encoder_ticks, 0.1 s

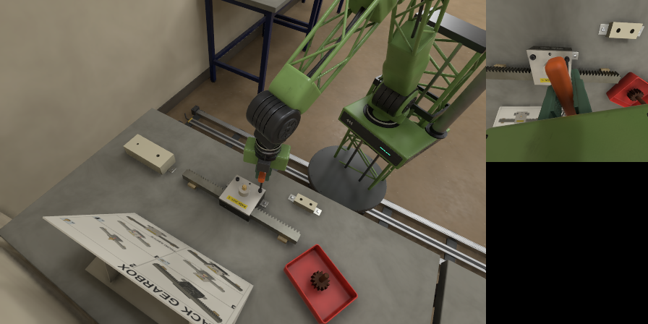R joints -5 30 102 0 49 -37, 812 71 133, -1 0 -100, -68 74 1, 17. Torso joints 537. Base. Camera 1104 367 763, -35 -48 -81, -84 55 4
1987,2385,3206,2050,2607,1625,17,537,0,0,2048

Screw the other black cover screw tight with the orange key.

1986,2381,3203,2045,2612,1501,0,537,0,0,2048
